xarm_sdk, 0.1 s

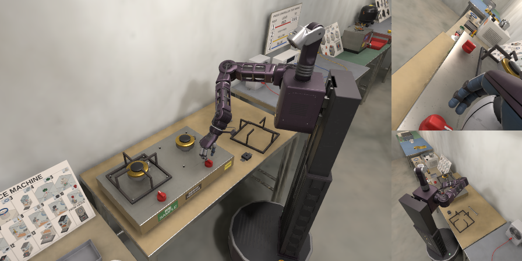R 391 148 147, -3 4 -100, 57 82 2, 28, tips 12 19 104, 20 60 105, 6 59 105, -8 34 55, -18 33 49. Base. Camera 187 1077 1030, 22 -76 -61, -96 -28 0
arm.set_servo_cartesian([391.0, 148.2, 147.0, 179.1, -2.5, 145.4])
arm.set_gripper_position(292)
arm.move_thumb(12.2, 19.1, 104.3)
arm.move_index(19.7, 59.8, 105.3)
arm.move_middle(5.8, 59.1, 104.7)
arm.move_ring(-8.5, 34.2, 55.0)
arm.move_little(-18.3, 33.4, 49.1)
base.move(0.0, 0.0, 0.0)

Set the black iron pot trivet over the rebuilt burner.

arm.set_servo_cartesian([391.0, 148.3, 155.5, 179.1, -2.5, 145.4])
arm.move_thumb(12.1, 19.2, 104.3)
arm.move_index(19.6, 59.9, 105.3)
arm.move_ring(-8.5, 34.3, 54.9)
arm.move_little(-18.2, 33.4, 49.3)
base.move(0.1, 0.1, 0.0)
